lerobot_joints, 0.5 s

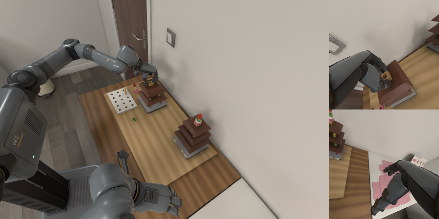R joints 63 96 -43 102 -100 76 -138, 561 -340 1095, 0 -1 -100, 96 -30 0, 96, tips 17 -13 122, 29 106 123, 6 107 125, -18 107 121. L joints 70 72 -57 108 59 -82 70, 649 250 1057, 2 1 -100, -95 -30 -2, 22, tips 17 -27 123, 25 -66 125, 6 -66 124, -13 -42 57. Torso joints 603. Base. Camera 530 -440 1664, 19 61 -77, 97 -24 5
{"right_j1.pos": 62.5, "right_j2.pos": 96.3, "right_j3.pos": -42.9, "right_j4.pos": 101.8, "right_j5.pos": -99.7, "right_j6.pos": 76.3, "right_j7.pos": -137.7, "right_grip.pos": 100, "right_thumb_x.pos": 16.9, "right_thumb_y.pos": -12.7, "right_thumb_z.pos": 121.9, "right_index_x.pos": 29.1, "right_index_y.pos": 106.0, "right_index_z.pos": 123.5, "right_middle_x.pos": 5.6, "right_middle_y.pos": 107.0, "right_middle_z.pos": 124.6, "right_ring_x.pos": -18.0, "right_ring_y.pos": 106.8, "right_ring_z.pos": 121.1, "left_j1.pos": 70.0, "left_j2.pos": 72.2, "left_j3.pos": -57.2, "left_j4.pos": 108.5, "left_j5.pos": 59.5, "left_j6.pos": -81.8, "left_j7.pos": 69.9, "left_grip.pos": 23, "left_thumb_x.pos": 16.7, "left_thumb_y.pos": -27.5, "left_thumb_z.pos": 123.4, "left_index_x.pos": 25.2, "left_index_y.pos": -65.7, "left_index_z.pos": 124.6, "left_middle_x.pos": 5.6, "left_middle_y.pos": -66.2, "left_middle_z.pos": 124.4, "left_ring_x.pos": -13.5, "left_ring_y.pos": -42.0, "left_ring_z.pos": 57.1, "t1.pos": 602.5, "forward.pos": 0.0, "left.pos": 0.0, "turn_left.pos": 0.0}

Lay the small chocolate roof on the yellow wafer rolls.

{"right_j1.pos": 62.6, "right_j2.pos": 96.4, "right_j3.pos": -42.8, "right_j4.pos": 101.6, "right_j5.pos": -99.5, "right_j6.pos": 76.3, "right_j7.pos": -137.8, "right_grip.pos": 100, "right_thumb_x.pos": 16.8, "right_thumb_y.pos": -12.7, "right_thumb_z.pos": 121.9, "right_index_x.pos": 29.1, "right_index_y.pos": 105.9, "right_index_z.pos": 123.5, "right_middle_x.pos": 5.6, "right_middle_y.pos": 107.0, "right_middle_z.pos": 124.6, "right_ring_x.pos": -18.0, "right_ring_y.pos": 106.8, "right_ring_z.pos": 121.1, "left_j1.pos": 69.0, "left_j2.pos": 75.4, "left_j3.pos": -58.4, "left_j4.pos": 101.8, "left_j5.pos": 61.8, "left_j6.pos": -74.8, "left_j7.pos": 62.0, "left_grip.pos": 8, "left_thumb_x.pos": 17.6, "left_thumb_y.pos": -35.5, "left_thumb_z.pos": 121.7, "left_index_x.pos": 25.3, "left_index_y.pos": -61.2, "left_index_z.pos": 123.5, "left_middle_x.pos": 5.6, "left_middle_y.pos": -63.6, "left_middle_z.pos": 123.8, "left_ring_x.pos": -13.2, "left_ring_y.pos": -41.3, "left_ring_z.pos": 57.6, "t1.pos": 601.3, "forward.pos": 0.0, "left.pos": 0.0, "turn_left.pos": 0.0}
